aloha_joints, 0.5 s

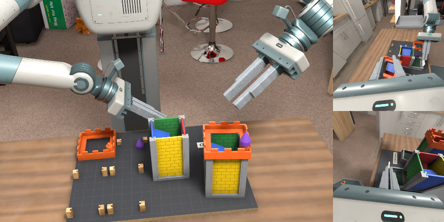R joints 80 29 -107 118 -113 23 6, 466 113 92, -1 80 -60, 100 2 0, 3. L joints 75 66 -69 98 -57 56 -48, 653 281 268, 29 -76 -58, -93 -36 1, 30. Torso joints 707. Camera 1378 104 753, -82 2 -57, 6 100 -5
[1.305, 1.152, -1.212, 1.713, -1.003, 0.970, -0.834, 0.23, 1.391, 0.504, -1.861, 2.065, -1.981, 0.400, 0.097, 0.02, 0.707]

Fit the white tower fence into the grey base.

[1.303, 1.152, -1.212, 1.712, -1.003, 0.969, -0.835, 0.23, 1.368, 0.497, -1.877, 2.044, -2.006, 0.383, 0.093, 0.00, 0.708]
